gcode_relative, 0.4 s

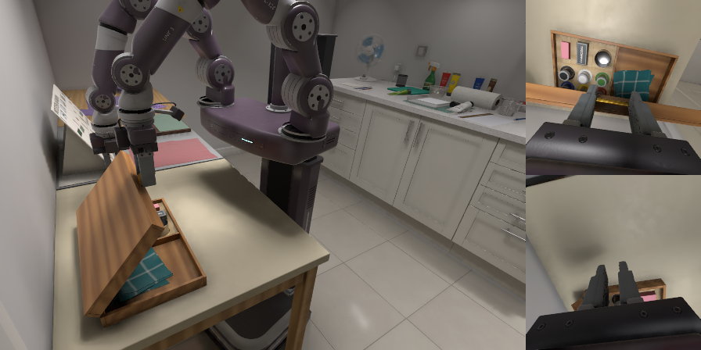R 408 -247 104, 0 0 -100, -97 24 0, 20. L 434 34 214, 1 0 -100, 25 97 0, 50. Base. Camera 673 612 532, -65 -60 -47, -69 72 6

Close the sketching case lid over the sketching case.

T2 G91 G1 X-51.5 Y13.4 Z-61.4 A0.3 B0.3 C0.0 S44.8
